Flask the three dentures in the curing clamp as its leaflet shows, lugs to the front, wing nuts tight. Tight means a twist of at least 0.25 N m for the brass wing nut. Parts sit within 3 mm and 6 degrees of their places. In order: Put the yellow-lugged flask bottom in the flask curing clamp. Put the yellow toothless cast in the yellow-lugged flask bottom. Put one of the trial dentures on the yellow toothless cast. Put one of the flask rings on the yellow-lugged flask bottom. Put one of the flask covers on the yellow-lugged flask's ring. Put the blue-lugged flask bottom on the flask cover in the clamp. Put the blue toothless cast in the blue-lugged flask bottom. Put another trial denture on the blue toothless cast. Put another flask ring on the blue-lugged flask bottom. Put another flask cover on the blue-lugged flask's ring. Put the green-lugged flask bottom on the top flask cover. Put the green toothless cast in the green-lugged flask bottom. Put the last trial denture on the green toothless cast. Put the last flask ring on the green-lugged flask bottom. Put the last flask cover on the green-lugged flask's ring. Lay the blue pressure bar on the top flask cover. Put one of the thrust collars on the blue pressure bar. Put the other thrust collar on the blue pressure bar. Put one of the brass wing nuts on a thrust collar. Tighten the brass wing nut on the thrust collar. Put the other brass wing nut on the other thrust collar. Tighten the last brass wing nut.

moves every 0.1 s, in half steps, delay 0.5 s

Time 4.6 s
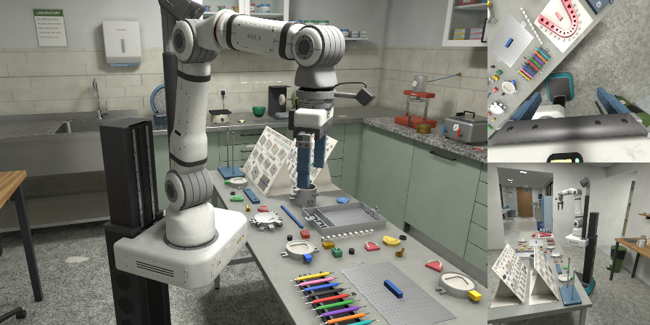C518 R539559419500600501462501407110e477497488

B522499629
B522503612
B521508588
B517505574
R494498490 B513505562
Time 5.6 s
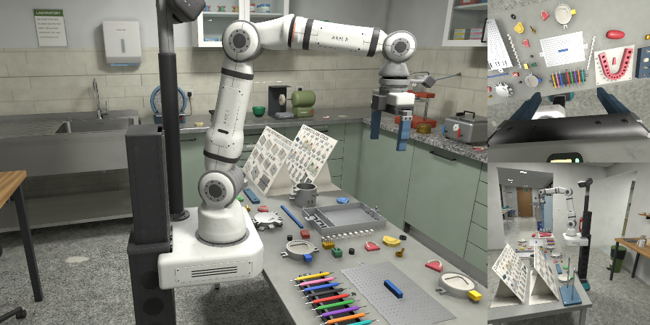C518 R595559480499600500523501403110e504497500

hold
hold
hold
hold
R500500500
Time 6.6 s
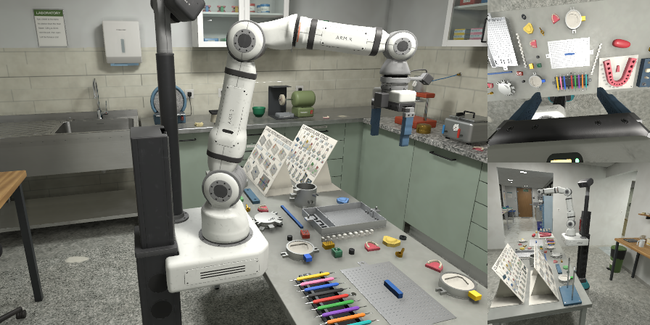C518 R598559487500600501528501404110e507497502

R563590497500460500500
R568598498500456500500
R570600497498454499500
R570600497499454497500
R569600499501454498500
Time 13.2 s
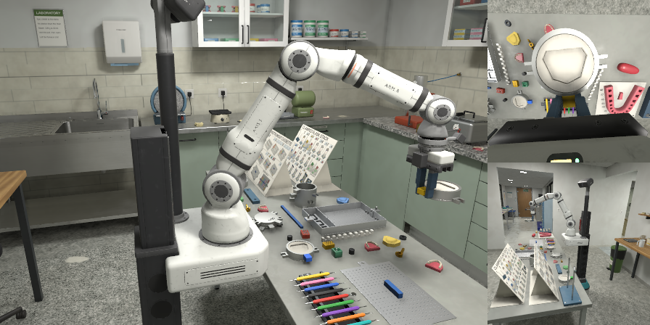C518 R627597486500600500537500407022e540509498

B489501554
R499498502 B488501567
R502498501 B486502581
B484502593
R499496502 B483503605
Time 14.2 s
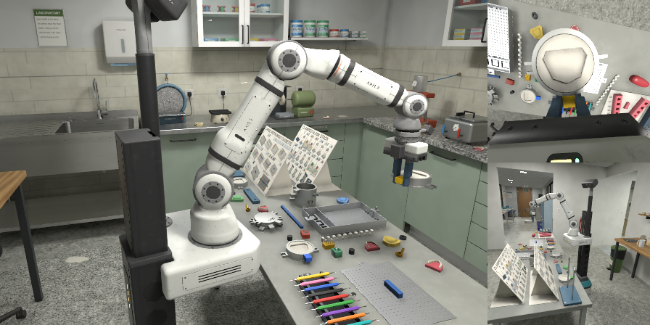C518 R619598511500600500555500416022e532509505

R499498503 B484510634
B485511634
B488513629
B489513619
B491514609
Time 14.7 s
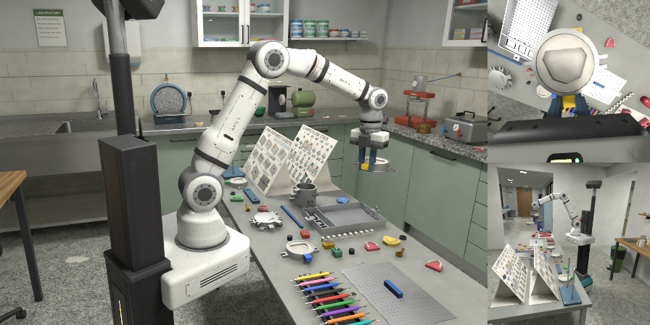C518 R602597543500600500576500435022e521509513

R501496498 B493516592
B494517576
R504498497 B495518561
B498519545
R500498500 B501520528
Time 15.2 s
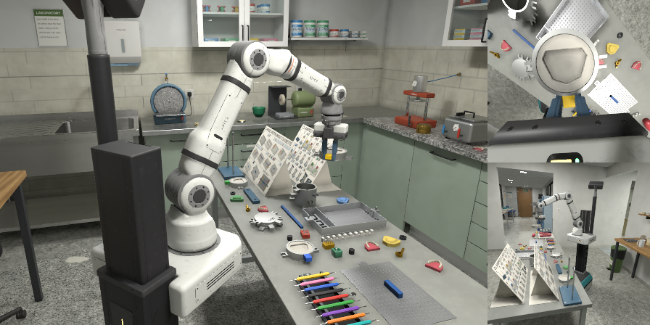C518 R578597572500600500591500458022e508509521

R502498500 B504520520
R504496498502502500500 B510521516
B516521514
B521521512
B526521515
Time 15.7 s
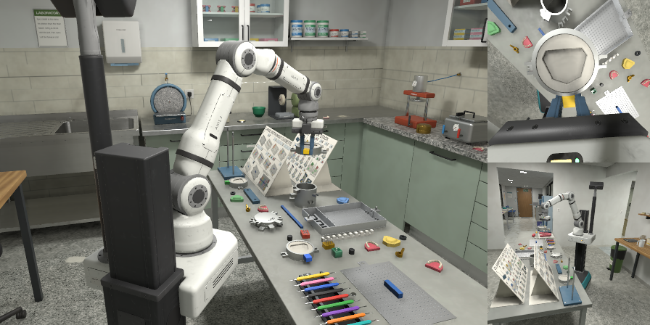C518 R562597587500600500596500473022e500509526

B531521522
B536522529
B540522535
R500498500 B543522540
R498498500 B546524546
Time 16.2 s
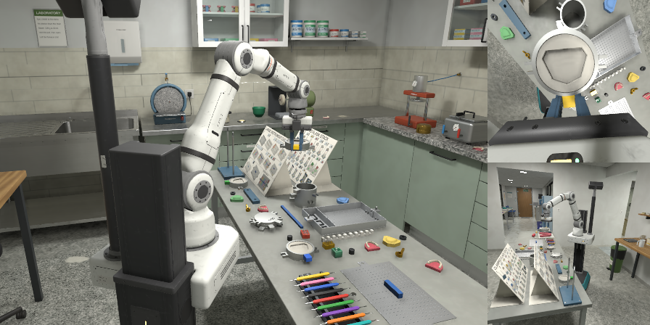C518 R555597604500600500598500481022e498509536

B548524549
B550525554
R500496500 B551527555
B550528555
B549529553
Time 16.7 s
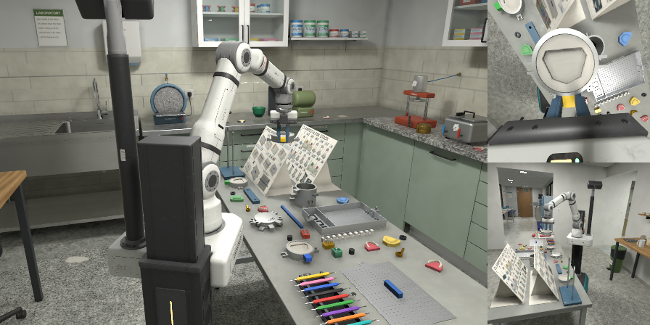C518 R544597636500600500600500494022e496509560

B548531549
B545533546
B542534544
B538536537
B533537529
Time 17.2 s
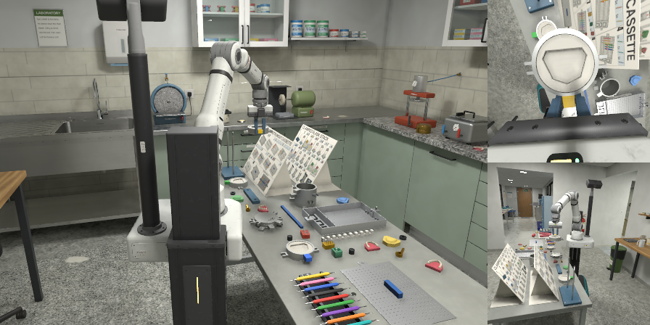C518 R520598677500600500599500514022e489509592

B528539523
R502496497 B523540518
B517541512
B510542504
B504543495
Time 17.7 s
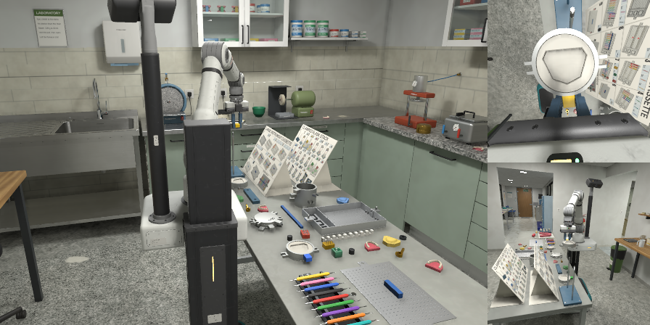C518 R494598708500600500595500531022e477509620

R502494497
hold
hold
hold
hold
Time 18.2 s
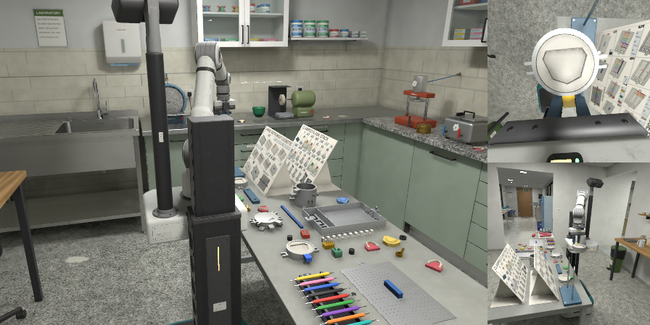C518 R479598722500600500592500539022e469509634

hold
hold
hold
R496496514502518501500 B500500500
R491494530502536501500
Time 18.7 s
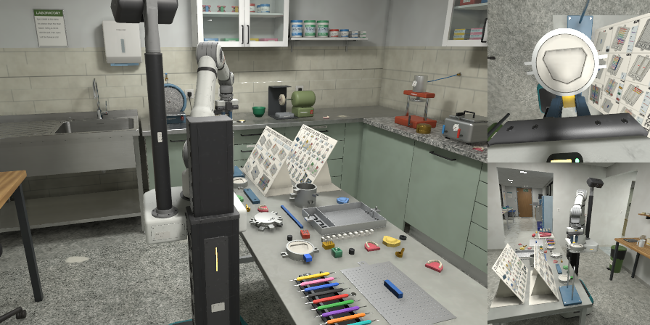C518 R483598720500600500593500537022e470508634

R484490549502554501500
R483488560502570501500
R482488567502576501500
R481492568502578501500
R479496567503578499500
R481500568504578500500
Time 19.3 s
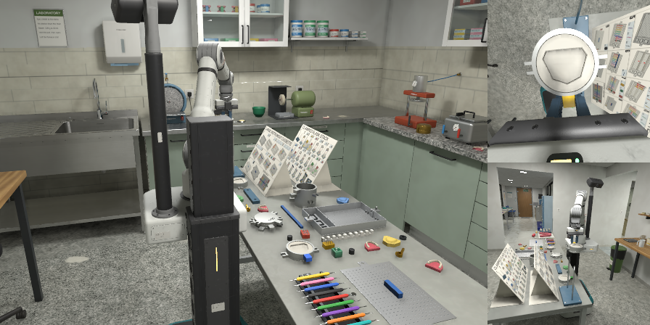C518 R482597723500600500597500524022e470510636

R482504567504578500500
R481510564502576501500
R482516559502572501500
R487520551503562499500
R491514532503544499500
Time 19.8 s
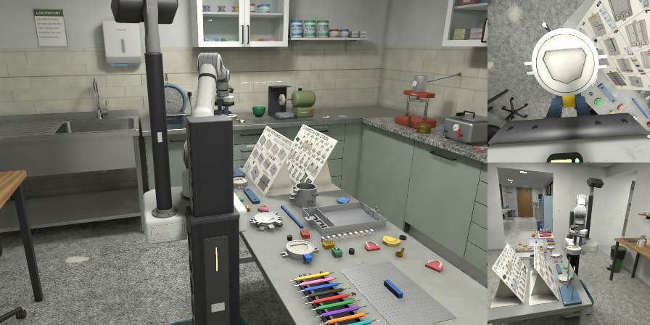C518 R477595741500600499590500456022e469520650

R494508517503526499500
R497502508503514499500
R500500504501506498500
R500498500499502497500
hold
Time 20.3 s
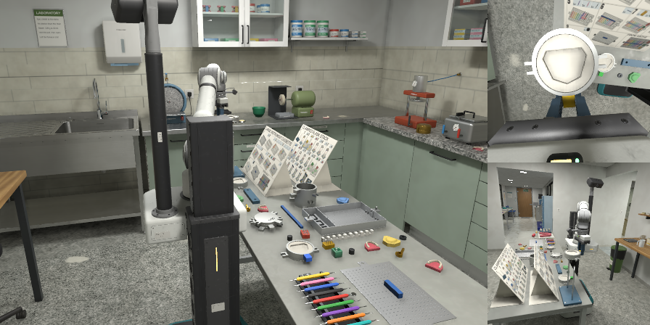C518 R472599757499600500543500410022e467536665

hold
hold
hold
hold
hold
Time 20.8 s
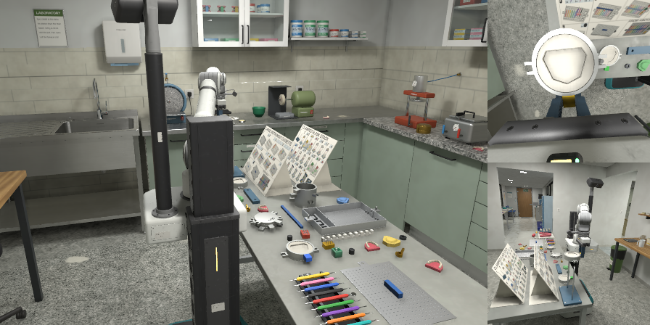C518 R471601760499600500530500405022e467539667

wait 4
R501508491499502497500
R503522483499504497500
R503528480501504498500
R502524485
R501518491501502498500
R500516496
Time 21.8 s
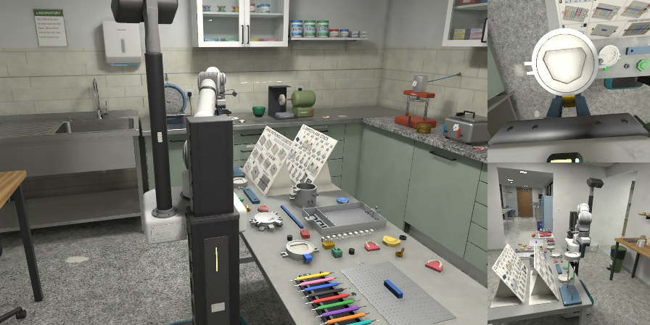C518 R471601760500600500530500405022e467539667

R501514498
R500510500
R500504500
hold
hold
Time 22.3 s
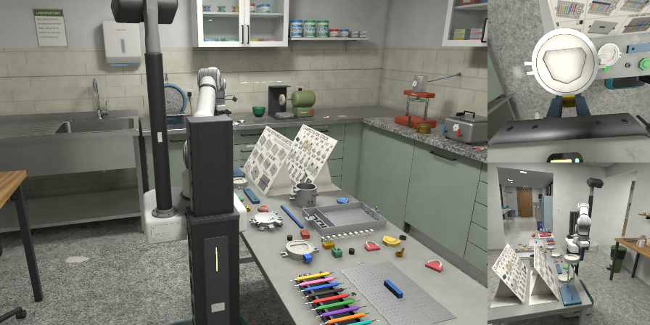C518 R472609756500600500527500404022e467535665

hold
R501496498
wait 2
R501518498
R499542497
R500556500
R500556500
R501558498
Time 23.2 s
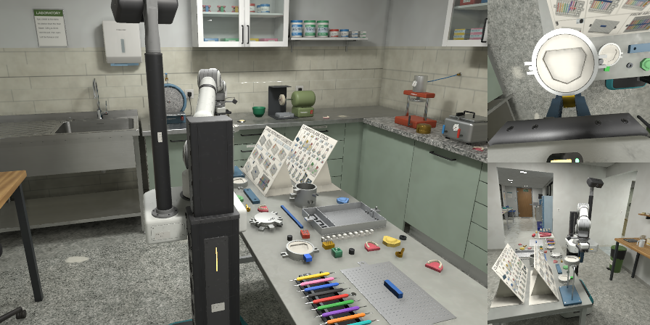C518 R472611756500600500527500404022e467536665

R501558498
R501558498
R499556497
R498546499
R501534498
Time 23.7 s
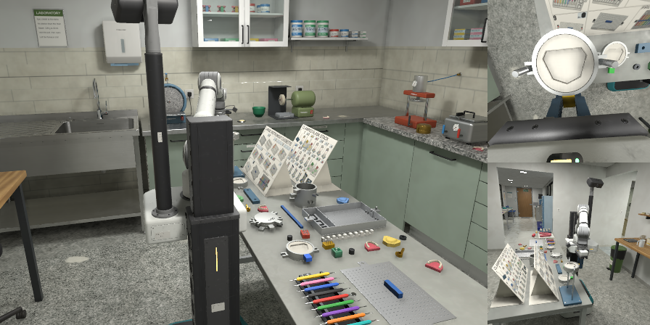C518 R472624756500600500527500404022e467539667

R501516498
hold
hold
hold
hold
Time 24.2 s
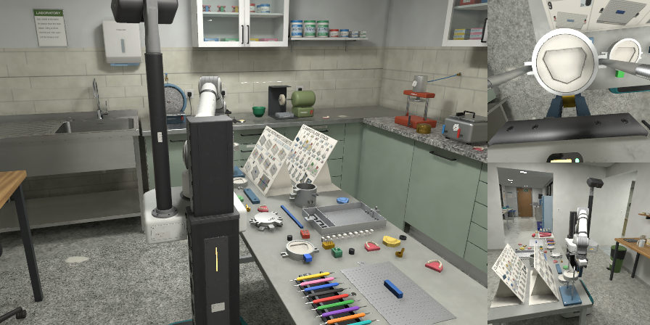C518 R472639756500600500527500404022e467544670

R501522498
R501548498
R501570498
R502578497
R502580497
R500576496
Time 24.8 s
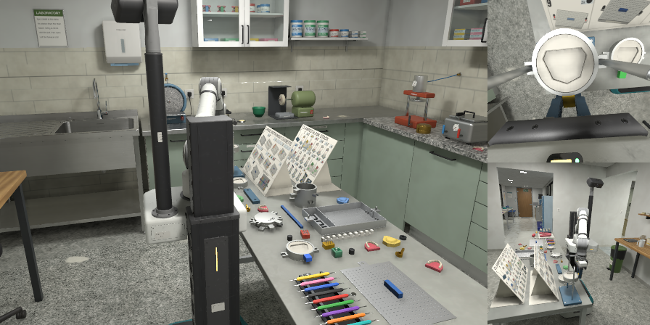C518 R472641756500600500527500404022e467545671

R502562497
R502544497
R502526497
R502514497
R502506497
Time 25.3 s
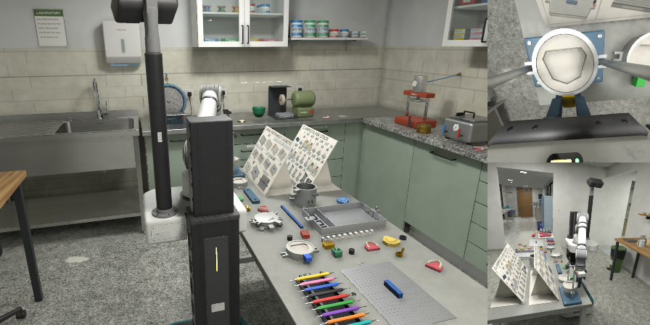C518 R472661756500600500528500404022e467554676

hold
hold
hold
E493501
E474504
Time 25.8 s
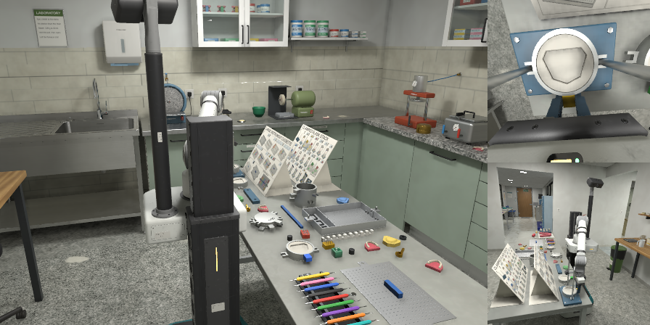C518 R472670756500600500528500404022e468561678

E445508
E413513
E383517
E361520
E347522
E344523
E350522
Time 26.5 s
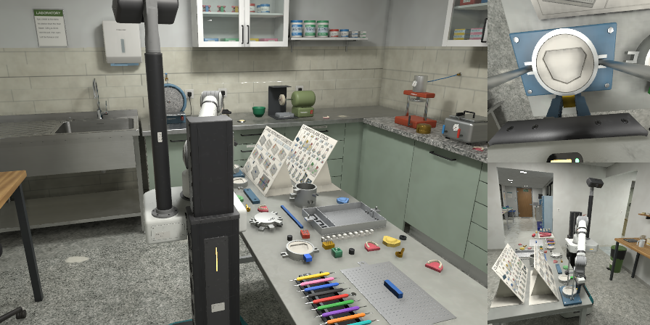C518 R472671756501600500528500404022e467561678

E367520
E392516
E425511
hold
hold
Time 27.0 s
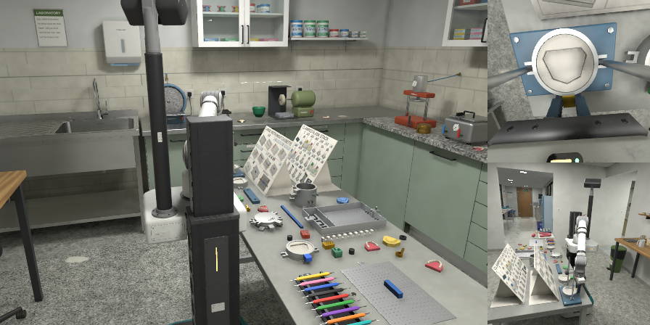C518 R472671756501600500528500404022e467561678

hold
hold
hold
hold
hold
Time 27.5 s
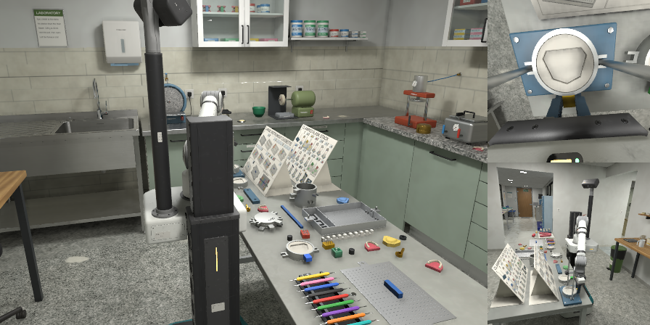C518 R472671756501600500528500404022e467561678

hold
R503498497499500501514
hold
hold
hold
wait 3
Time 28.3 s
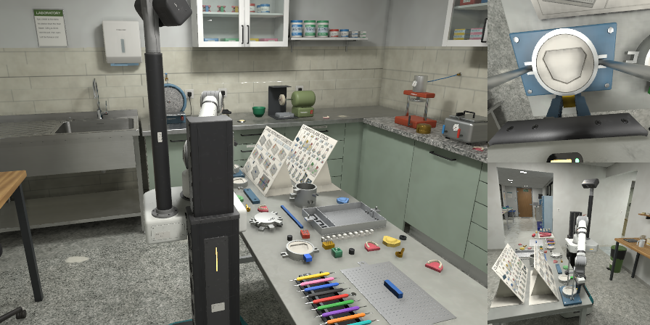C518 R472670756500600500528500404022e468561678

hold
R500496500
R500476500
R498454496
R498448476501504499500
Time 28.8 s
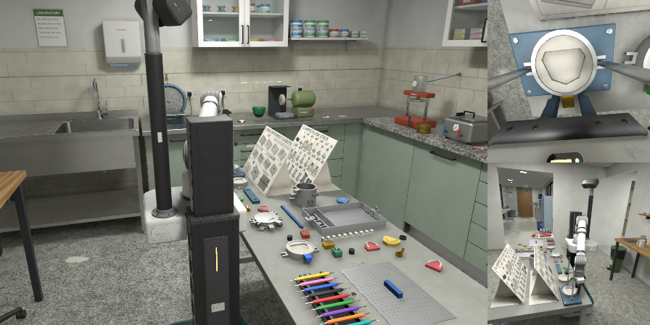C518 R472670756500600500528500404036e468561678

R498452452501506499537
R504452425501508499500
R512452405501510499500
R523452390501512499500
R533456386503514497500
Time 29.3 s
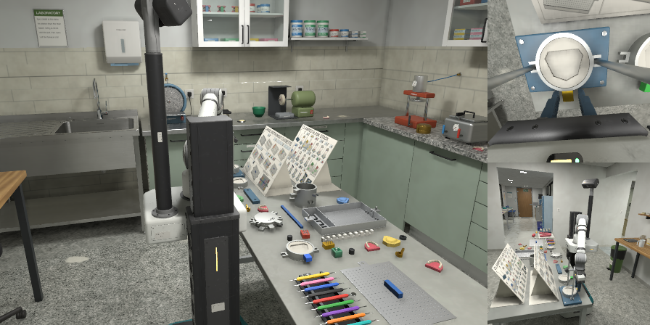C518 R472664755500600500527500404036e468558677

R541460382503516497500
R547464382504518498500
R554468383504520498500
R560472386503520497500
R564476387503522497500
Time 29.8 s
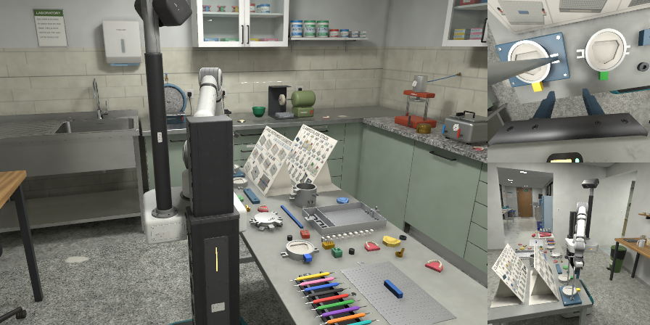C518 R476652732502600502518502402058e468534664

R568480389504522498500
R574482391504524498500
R578484392506526497500
R580488394506526497500
R583490397506528497500
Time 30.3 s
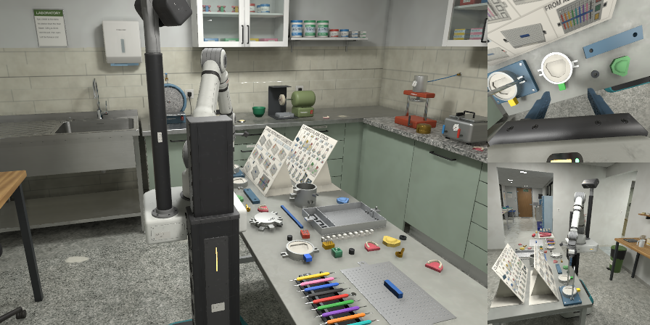C518 R490643701505600506501506400073e474514642

R586492399507528498500
R588494399508530497500
R593496400508532497500
R587498409508530497500
R557498444504518498500
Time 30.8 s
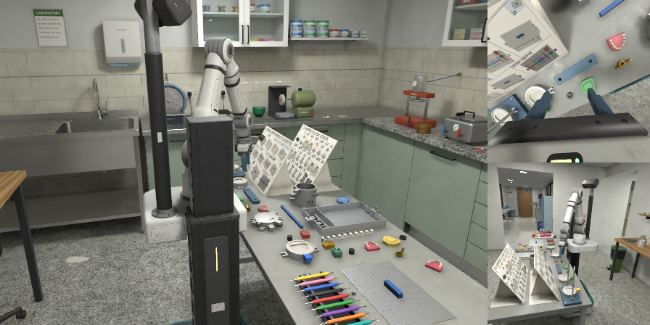C518 R510639672508599511478512403073e481504622

R522500479
R504500498499502499500
hold
R503500500
hold
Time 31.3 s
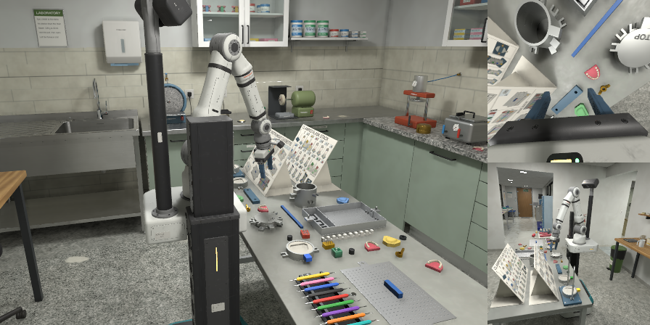C518 R532638647513598516454521414073e488501607

hold
R501500501
hold
R500502503
hold
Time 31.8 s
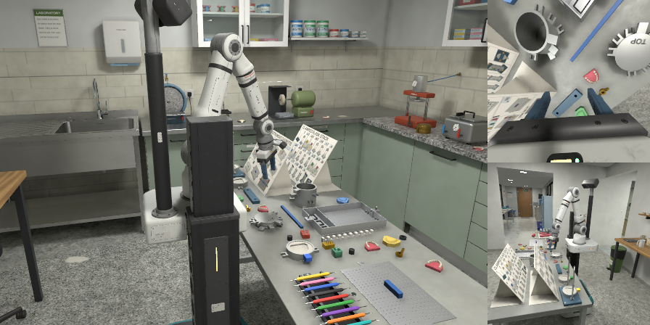C518 R533638647514598516453520414073e489501606

R500500500
hold
R520500478503508500500
R559502443508520500500
R588502415513530501500
R597504405513536501500
R597508407513538501500
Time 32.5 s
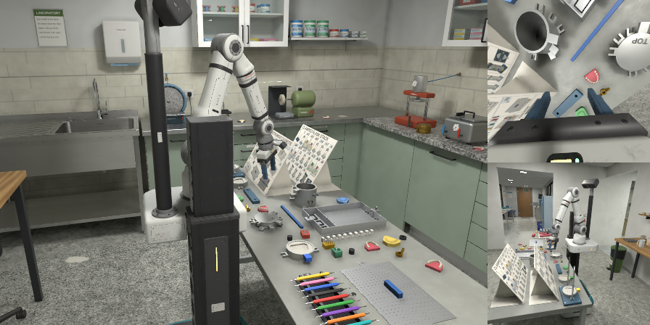C518 R533638647514598516453520414073e489501607

R599510412513538501500
R600512413514538502500
R600512413517540502500
R603514416517540502500
R603516418519542504500
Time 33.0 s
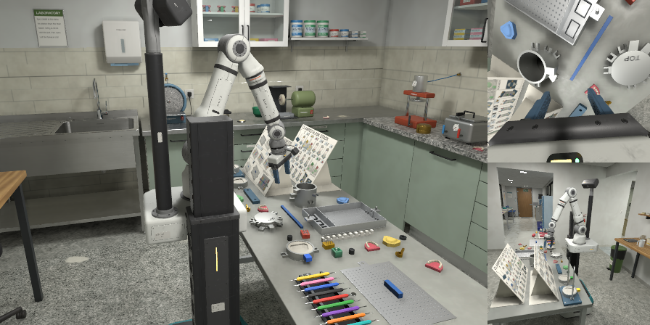C518 R549639632516596521437527427073e497502600

R605518420520542505500
R603518421521542506500
R605520423521544506500
R606524424523544508500
R606526427524544509500
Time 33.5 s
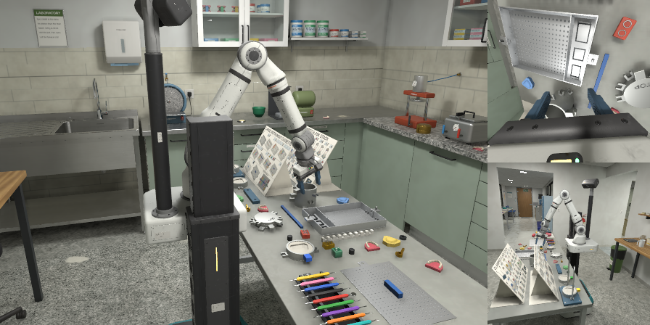C518 R576642609523593528415533459073e514509589

R606528430527546509500
R607532433527546509500
R608536434529546510500
R602542437529544513500
R591546446529542513500
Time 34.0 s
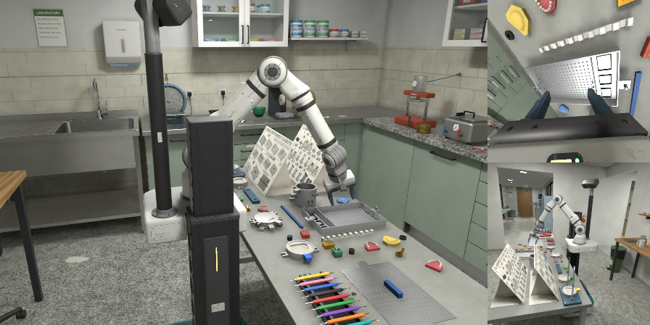C518 R605647589529588536405531502073e531522575

R571546462524534509500
R543540480517524508500
R521526492510514504500
hold
hold
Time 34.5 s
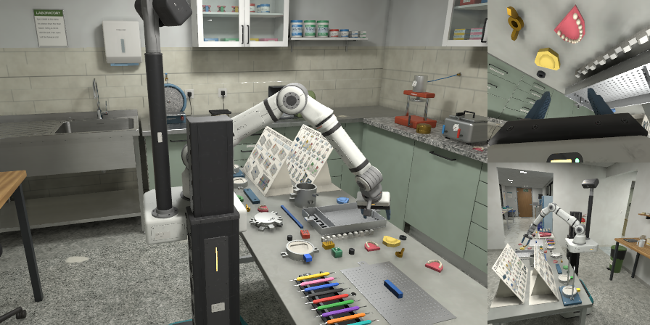C518 R633656570536582545412513546073e547545562

hold
hold
hold
R504516501500510500500
R509530503500516500500
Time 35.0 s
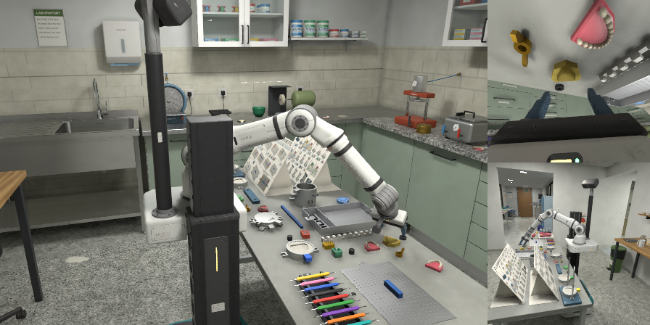C518 R644665564540578549422500563073e553559557

R506536503500512500500
R501532501
R500524500
R500516500
hold
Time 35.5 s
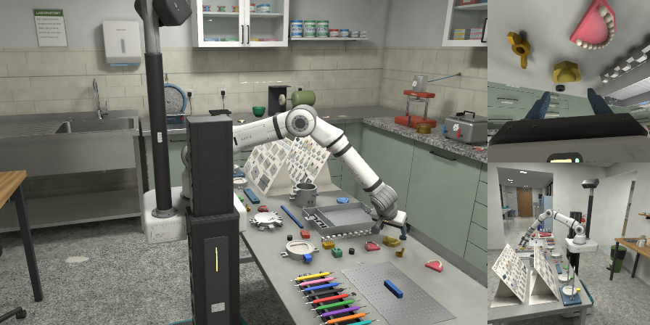C518 R645667565542578547425500567073e553560557

hold
hold
R500500500500500500460
R500500500500500500460
R500500500500500500460
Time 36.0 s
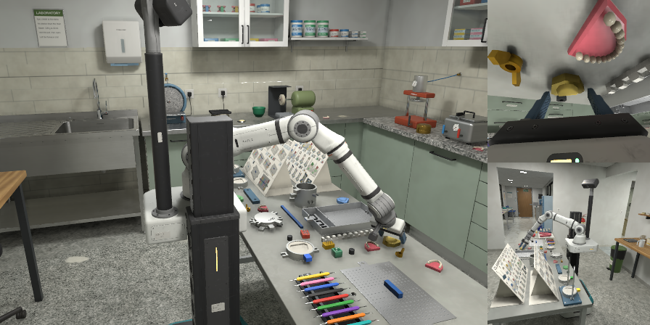C518 R645674565544577546428500569073e555564558

R500500500500500500460
R500500500500500500490
R500500500500500500490
R500500500500500500490
hold
hold
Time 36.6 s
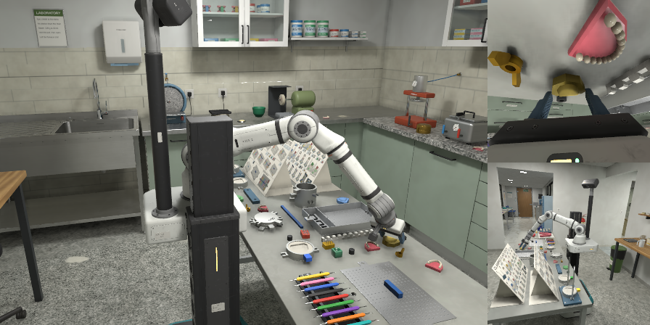C518 R645674565544577546428500569064e555564558

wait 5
R499498499
hold
hold
hold
R501476501
R500450503500498500500
R496434513494490495500
R493430529487480488500
R486422556477466478500
R477412577469452471500
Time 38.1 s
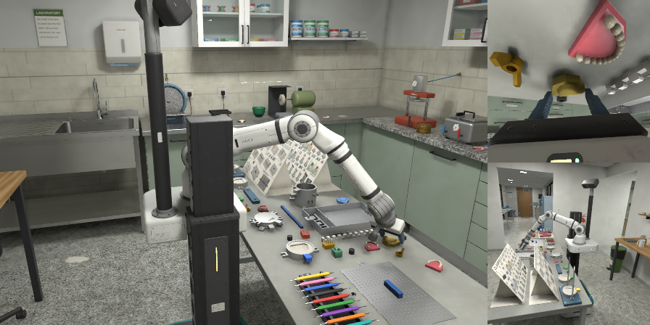C518 R645673565544577546428500569064e555564557

R469408589465446467500
R466410592463444466500
R461414595463444466500
R458418598463444466500
R455420598462444467500
